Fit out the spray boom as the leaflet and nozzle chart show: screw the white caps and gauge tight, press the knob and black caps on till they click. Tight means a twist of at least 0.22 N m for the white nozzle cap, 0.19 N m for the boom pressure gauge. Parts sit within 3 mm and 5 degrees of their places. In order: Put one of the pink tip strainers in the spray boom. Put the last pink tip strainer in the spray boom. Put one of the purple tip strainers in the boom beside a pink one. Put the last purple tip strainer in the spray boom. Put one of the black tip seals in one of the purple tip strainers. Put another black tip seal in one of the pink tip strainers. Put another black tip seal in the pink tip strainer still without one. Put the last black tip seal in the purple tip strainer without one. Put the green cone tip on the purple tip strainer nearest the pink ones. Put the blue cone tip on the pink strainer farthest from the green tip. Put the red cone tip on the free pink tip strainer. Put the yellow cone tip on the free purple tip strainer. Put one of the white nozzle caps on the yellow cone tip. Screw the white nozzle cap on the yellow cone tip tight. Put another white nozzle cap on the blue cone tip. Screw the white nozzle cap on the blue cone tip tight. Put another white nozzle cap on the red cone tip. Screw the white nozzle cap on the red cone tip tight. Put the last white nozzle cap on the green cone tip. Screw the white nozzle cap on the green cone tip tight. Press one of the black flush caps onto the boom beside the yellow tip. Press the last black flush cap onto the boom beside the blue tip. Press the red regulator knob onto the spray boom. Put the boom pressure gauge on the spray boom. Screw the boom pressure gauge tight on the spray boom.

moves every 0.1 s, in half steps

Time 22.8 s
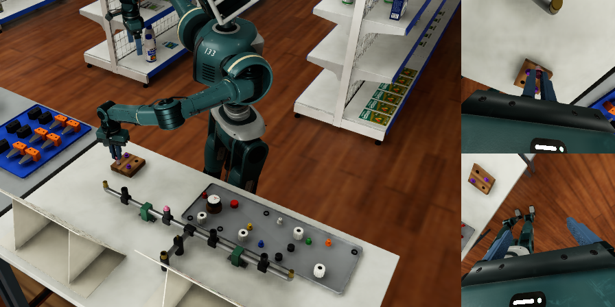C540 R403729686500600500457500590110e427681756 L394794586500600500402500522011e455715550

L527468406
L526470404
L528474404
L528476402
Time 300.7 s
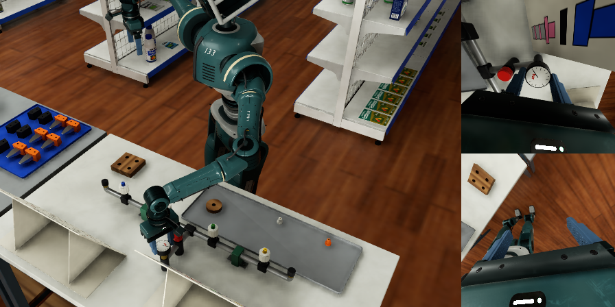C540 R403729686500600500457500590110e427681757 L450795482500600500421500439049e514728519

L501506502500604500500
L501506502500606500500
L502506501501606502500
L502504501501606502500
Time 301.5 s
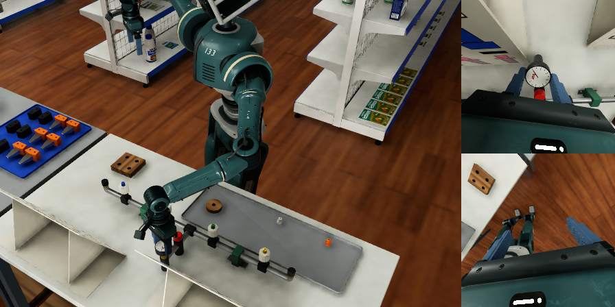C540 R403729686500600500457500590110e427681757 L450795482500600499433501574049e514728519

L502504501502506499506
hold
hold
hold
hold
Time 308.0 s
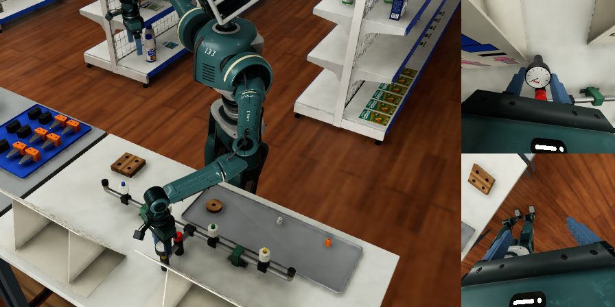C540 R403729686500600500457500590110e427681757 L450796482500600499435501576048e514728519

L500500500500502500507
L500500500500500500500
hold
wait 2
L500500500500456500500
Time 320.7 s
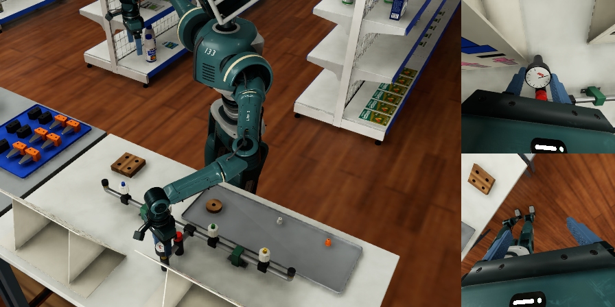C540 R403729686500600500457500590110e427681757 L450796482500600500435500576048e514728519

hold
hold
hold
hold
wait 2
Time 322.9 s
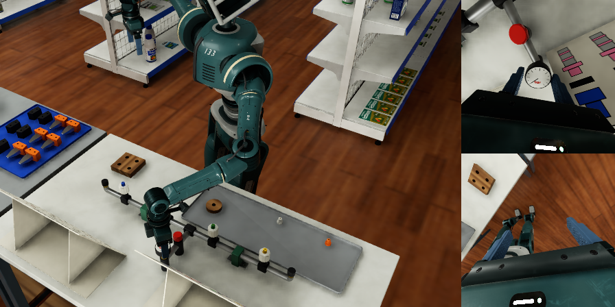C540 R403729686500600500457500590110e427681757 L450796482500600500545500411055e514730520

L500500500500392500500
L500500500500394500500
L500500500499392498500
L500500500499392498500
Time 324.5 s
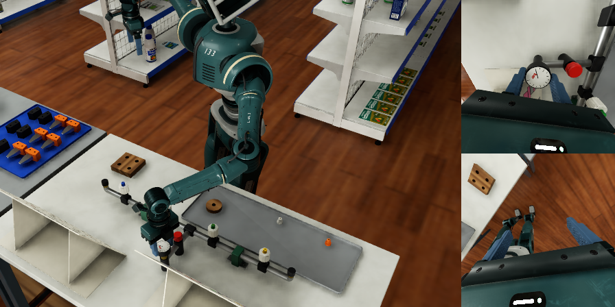C540 R403729686500600500457500590110e427681756 L450796482500600500571500570049e514731520

L500500500500544500500
L500500500500584500500
L500500500500604500500
L500500500500608500500
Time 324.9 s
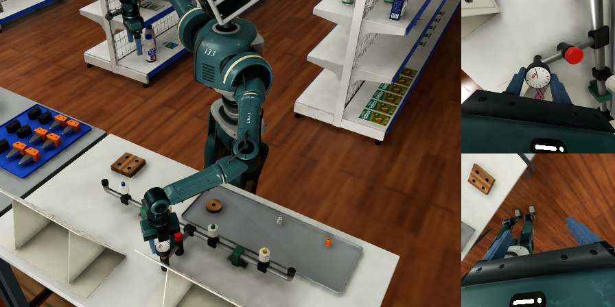C540 R403729686500600500457500590110e427681756 L450796482500600500597500526049e514731520

L500500500500608500500
L500500500500608500500
L500500500500608500500
L500500500500608500500
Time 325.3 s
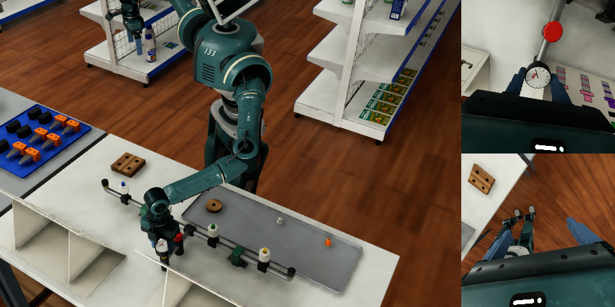C540 R403729686500600500457500590110e427681757 L450797482500600500586500449049e514731520

L500500500500606500500e499490498
L500500500500608500500
L500500500500608500500
L500500500501608502500
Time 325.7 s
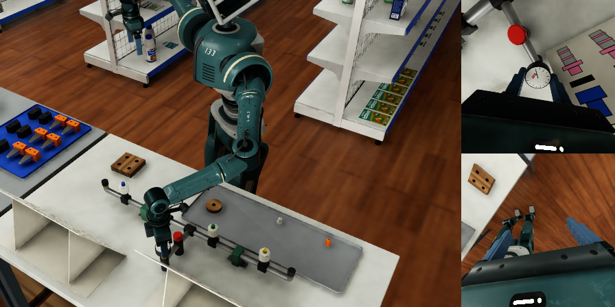C540 R403729686500600500457500590110e427681757 L450797482500600500524499403049e514729520

L500500500501608502500
L500500500500608500500
L498500501500608500500
L498500501500608500500
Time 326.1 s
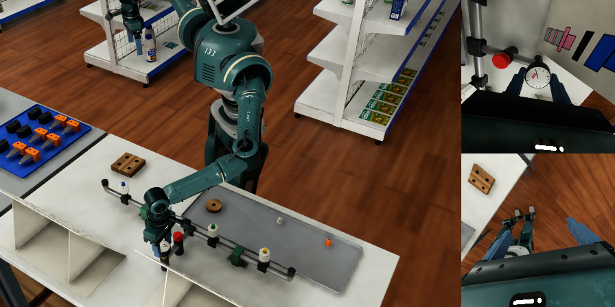C540 R403729686500600500457500590110e427681757 L450797482500600499447500415049e514729520

L500500500502608499500
L500500500502608499500
L500500500500608500500
L500500500502606499500
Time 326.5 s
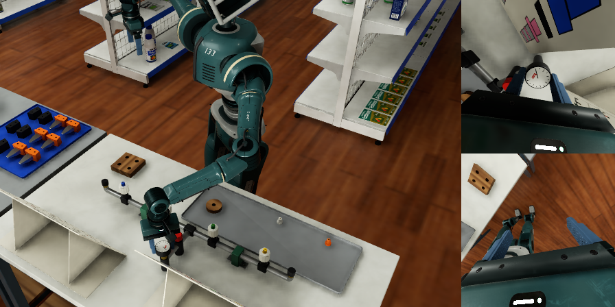C540 R403729686500600500457500590110e427681757 L450797482500600499402500478049e514729519

L500500500502608499500
L500500500500608500500
L500500500500608500500
L500500500500600500500
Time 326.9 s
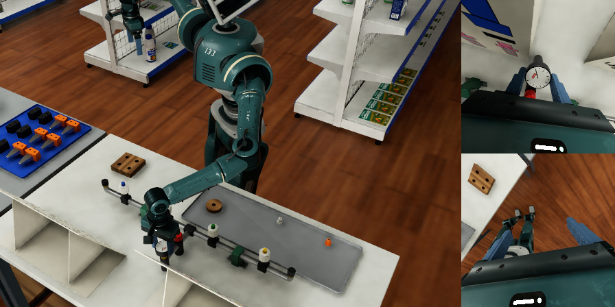C540 R403729686500600500457500590110e427681757 L450797482500600500416500554049e514729519

L500500500500564500500
L500500500500524500514
L500500500500504500506
hold
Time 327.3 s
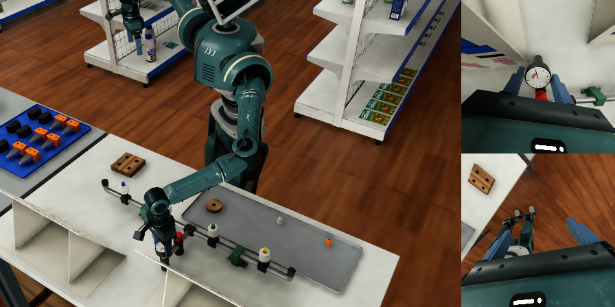C540 R403729686500600500457500590110e427681757 L450797482500600500435500576057e514729519

hold
hold
hold
L500500500500456500500
L500500500500412500500
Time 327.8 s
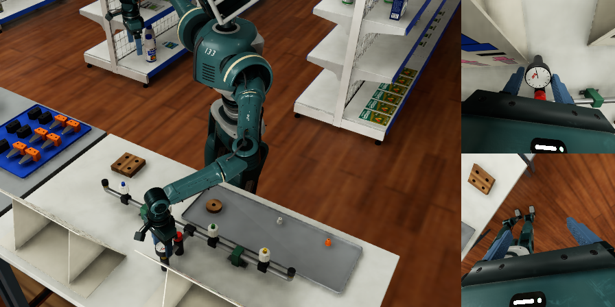C540 R403729686500600500457500590110e427681757 L450797482500600500426500568055e514729519

L501500502500394500500
L501500502500394500500
L500500500500392500500
L500500500500392500500
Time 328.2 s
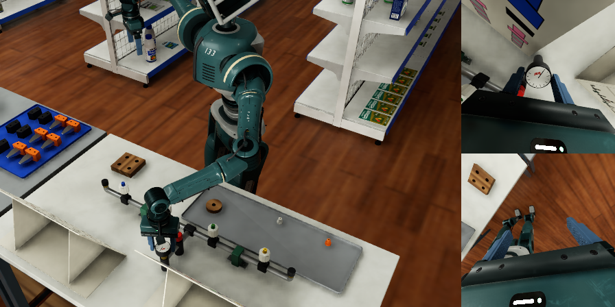C540 R403729686500600500457500590110e427681757 L450797482500600499400500496055e514729520

L500500500500392500500
L500500500500392500500e498496499
L500500500500392500500
L499500498500392500500
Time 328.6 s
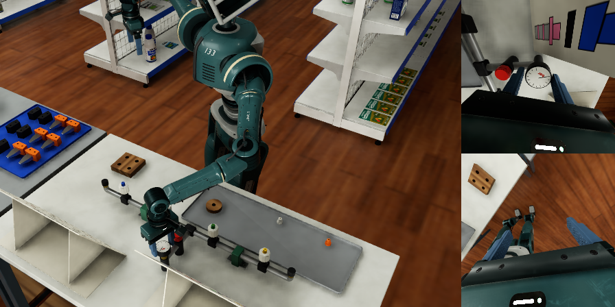C540 R403729686500600500457500590110e427681757 L450797482500600500434500425055e514729520

L500500500500392500500
L500500500500394500500
L500500500500394500500
L500500500500392500500
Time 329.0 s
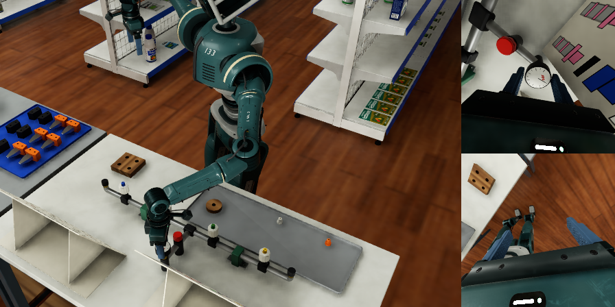C540 R403729686500600500457500590110e427681757 L450797482500600500507500400055e514730520

L500500500500392500500
L500500500500394500500
L500500500500392500500
L498500501500392500500
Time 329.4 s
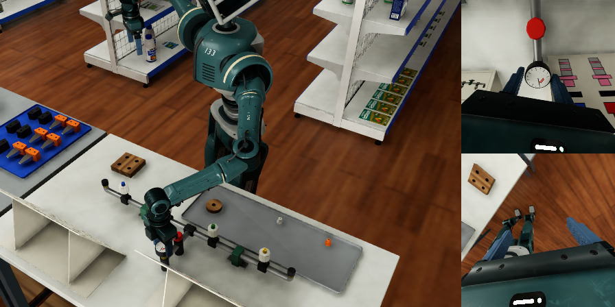C540 R403729686500600500457500590110e427681757 L450797482500600500576500435055e514730520

L500500500500392500500
L500500500499394498500
L500500500499392498500
L500500500500392500500
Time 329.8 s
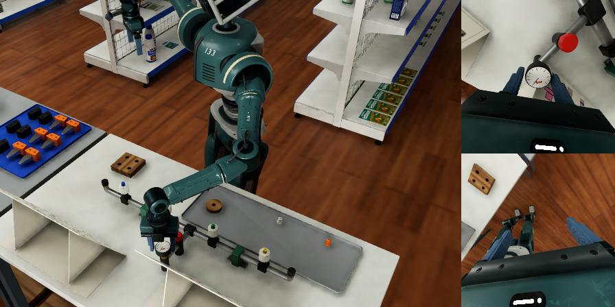C540 R403729686500600500457500590110e427681757 L450797482500600499600500509055e514731520

L500500500500392500500
L500500500500400500500e499496498
L500500500500438500500
L502500499500478500500
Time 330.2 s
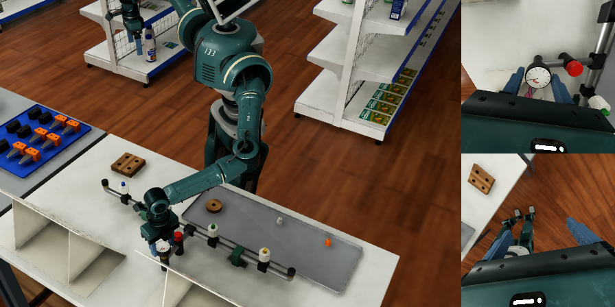C540 R403729686500600500457500590110e427681756 L450797482500600499573500569055e514731520

hold
L500500500500500500483
hold
hold
hold
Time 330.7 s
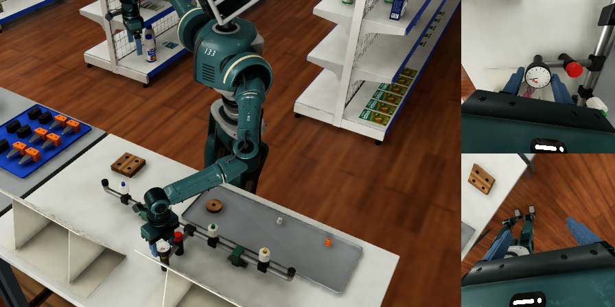C540 R403729686500600500457500590110e427681756 L450797482500600500571500570050e514731520

hold
hold
L500500500500508500500
L500500500500546500500
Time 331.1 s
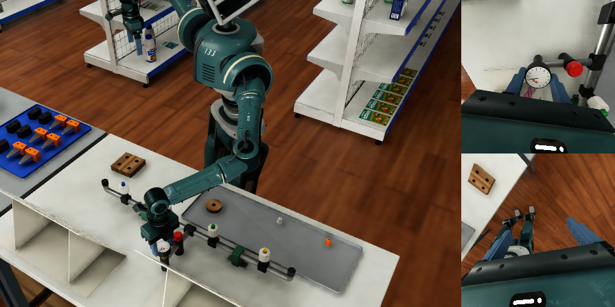C540 R403729686500600500457500590110e427681756 L450797482500600500576500565049e514731520

L500500500500588500500
L500500500500608500500
L501500502500610500500
L501500502500612500500
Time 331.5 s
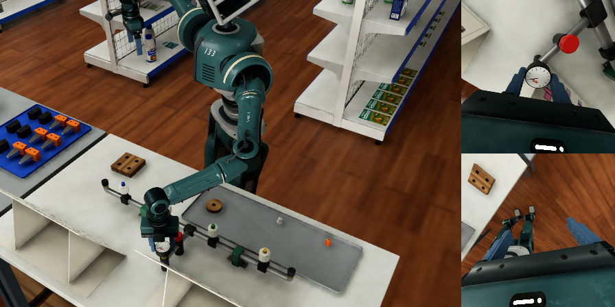C540 R403729686500600500457500590110e427681757 L450797482500600499600500493049e514730520

L501500502500612500500
L501500502500612500500
L501500502502612499500
L501500502502614499500
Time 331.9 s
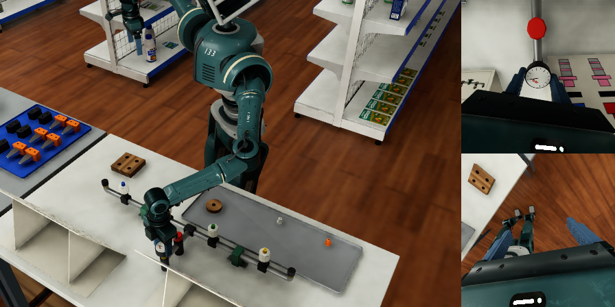C540 R403729686500600500457500590110e427681756 L450797482500600499562499422049e514730520

L501500502500612500500
L501500502500612500500
L500500500502612499500
L500500500502612499500
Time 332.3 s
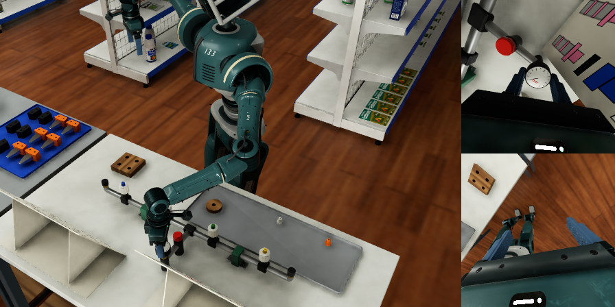C540 R403729686500600500457500590110e427681756 L450797482500600499484499401049e514730520

L500500500500612500500
L500500500500612500500
L500500500500612500500
L500500500500612500500
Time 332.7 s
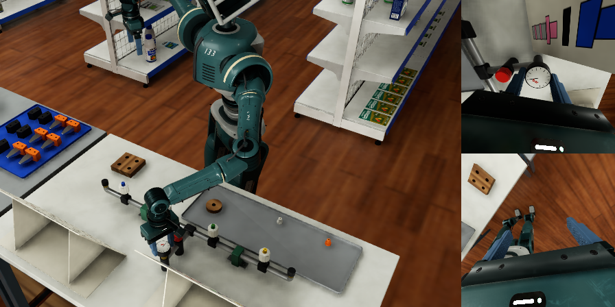C540 R403729686500600500457500590110e427681757 L450797482500600499416500445049e514729520

L500500500500606500500
L500500500500578500500
L500500500500548500500
L500500500500536500500
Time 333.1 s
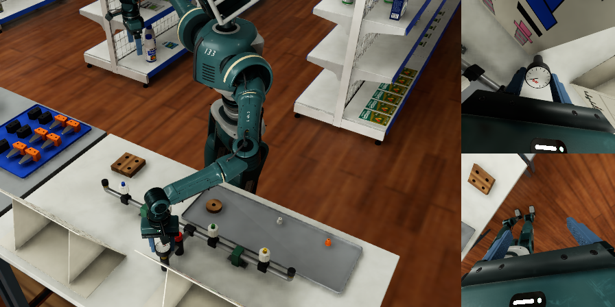C540 R403729686500600500457500590110e427681756 L450797482500600499400500493049e514729520

L500500500500534500500
L500500500500532500500
L500500500500530500500
L500500500500520500500
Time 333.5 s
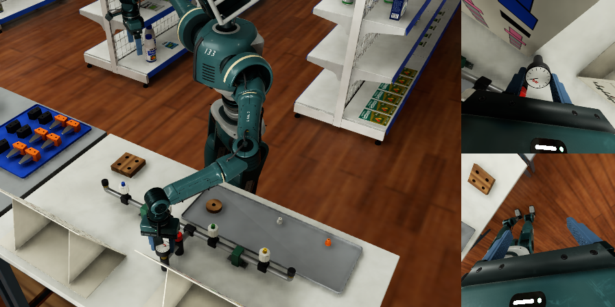C540 R403729686500600500457500590110e427681756 L450797482500600500401500514049e514729519

hold
hold
L500500500500504500515
L500500500500504500506
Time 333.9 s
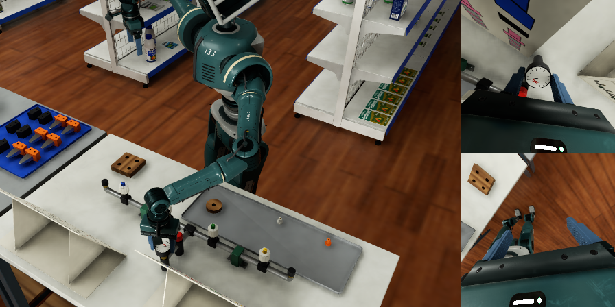C540 R403729686500600500457500590110e427681757 L450797482500600499401500516057e514729519

hold
hold
L500498500
L500486500
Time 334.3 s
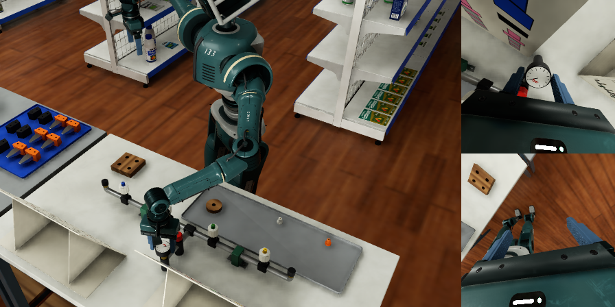C540 R403729686500600500457500590110e427681756 L450797482500600500401500517055e514729519

L501472502
L504456509
L514444521500500500535
L526440545
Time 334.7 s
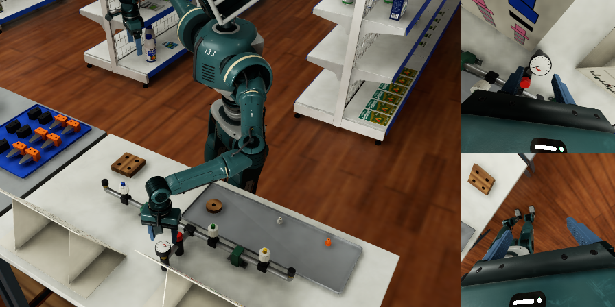C540 R403729686500600500457500590110e427681756 L452787485500600499401500517063e518726519

L540444566
L548448580
L552454586
L552460586
